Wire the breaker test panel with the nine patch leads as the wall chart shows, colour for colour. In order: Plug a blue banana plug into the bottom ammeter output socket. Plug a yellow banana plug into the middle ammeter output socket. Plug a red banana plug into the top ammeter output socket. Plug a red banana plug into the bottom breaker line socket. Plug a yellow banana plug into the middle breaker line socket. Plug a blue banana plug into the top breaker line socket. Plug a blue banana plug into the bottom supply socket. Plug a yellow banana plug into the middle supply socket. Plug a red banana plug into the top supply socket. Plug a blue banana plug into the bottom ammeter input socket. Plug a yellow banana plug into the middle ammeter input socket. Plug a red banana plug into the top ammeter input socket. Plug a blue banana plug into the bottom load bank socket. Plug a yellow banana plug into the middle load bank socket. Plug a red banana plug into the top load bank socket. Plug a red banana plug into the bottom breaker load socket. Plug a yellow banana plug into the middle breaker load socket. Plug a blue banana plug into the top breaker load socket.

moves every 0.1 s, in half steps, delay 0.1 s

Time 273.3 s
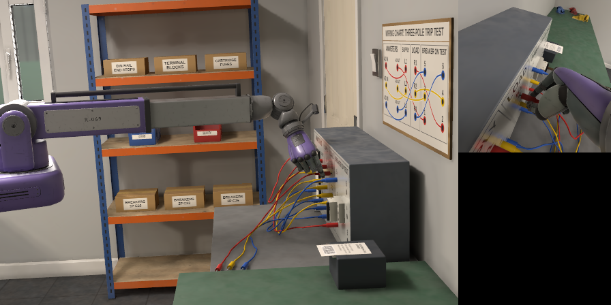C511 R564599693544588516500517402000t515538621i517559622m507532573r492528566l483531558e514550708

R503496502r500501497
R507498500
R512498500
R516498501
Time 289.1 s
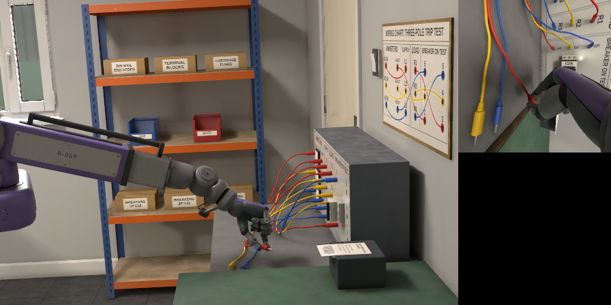C511 R520633639533576444584504555000t515536622i516558621m507533570r492529565l483531557e459583644

R552494491504452498500
R552494491504452498500
R553494492503452499500
R555494493503452499500
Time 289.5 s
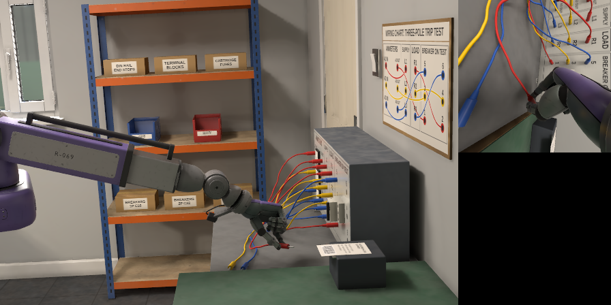C511 R532632638550576459561503579000t515536622i516558621m507533570r492529564l483531557e468583632

R554494495503452499500
R554496495504452498500
R554496495504452498500
R554496495504454498500
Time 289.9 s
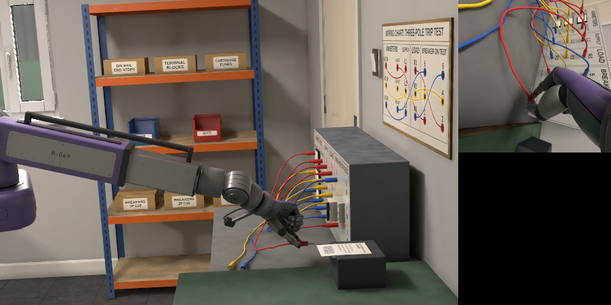C511 R543631637561576478532502595000t515536622i516558621m507533570r492529564l483531557e482583621

R554496495503454499500
R547498495503460499500
R535498497503468499500
R521498497503480499500
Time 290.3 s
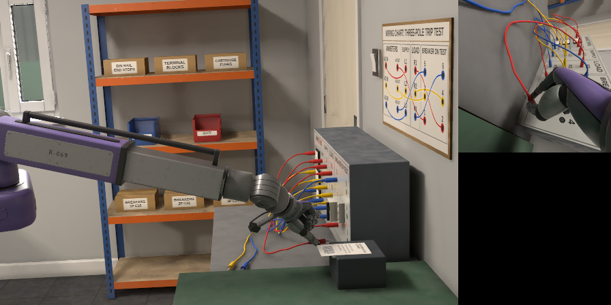C511 R553631637565576497504500600000t515536622i516558621m507533570r492529564l483531557e498584612

R510498499500490500500
Rt502513495i502489497
Rt501509497i501494498
Rt501507498i500496499m500500501l501500501
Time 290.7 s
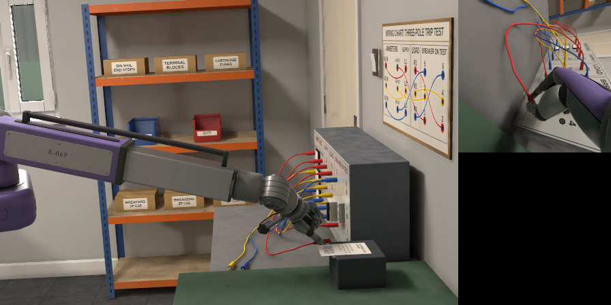C511 R554631637565576500499500600000t515535622i517558621m507533570r492529564l483531557e501584611

Rm500500502r500501500l501500502
Ri501495499m500500503l501500503
Rr500501500
hold
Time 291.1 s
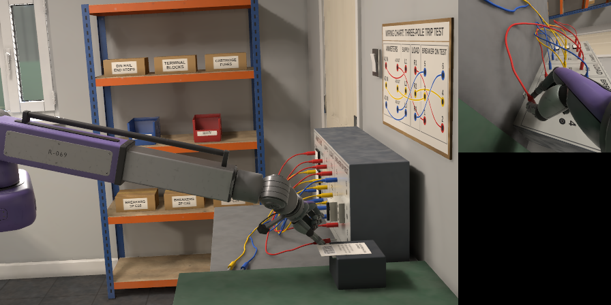C511 R554631637565576500500500600000t515535622i516559622m507533573r492529566l483530559e500584611

hold
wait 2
R512496500502504501500
R525496502501510503500
R532498502501512503500
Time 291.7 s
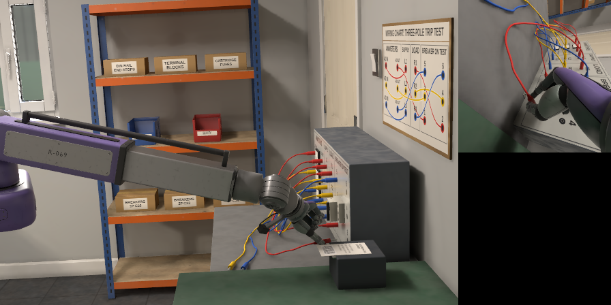C511 R556631637564577499502500600000t515535622i517559622m507533573r492529566l483530559e503584612

R529498500501510503500
R522498500500506500500
R514498500
R507498500500502500500
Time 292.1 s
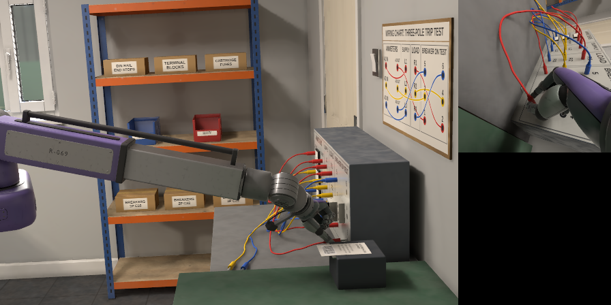C511 R562631637563577495508500600000t515535622i517559622m507533573r492529566l483530559e507584613

hold
hold
Rt501510496i500493498
Rt501508498i500495499
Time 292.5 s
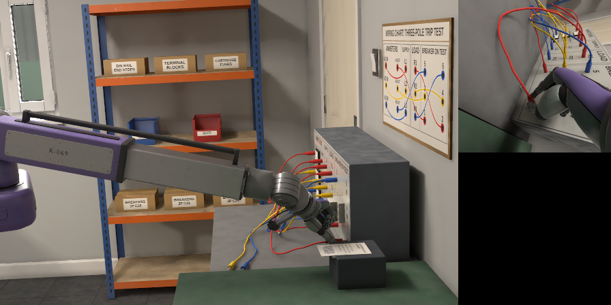C511 R562631637563578495508500600000t515535622i517559622m507533573r492529566l483530559e507584613

R501498498t502512496i502490497
R505496496t502514495i502487496m500500499r499500498l501501500
R511496495t502517493i503483495m500500498
R514496497t502520491i503480493r500500497l500500499
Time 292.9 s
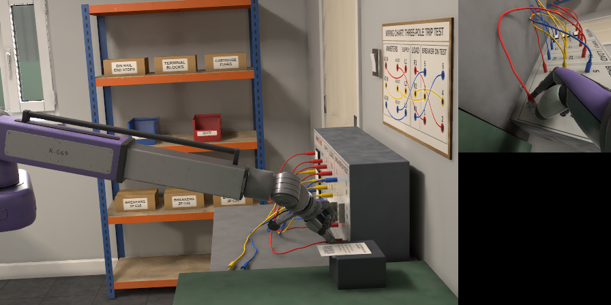C511 R563631637563578495508500600000t516536622i517559622m507533573r492529566l483531558e508584613

R516498498t502523489i503477491m500500498
R514500497t503526487i504475490
R515500495t503528486i504472488l501500500
R517502497t503529485i504471487
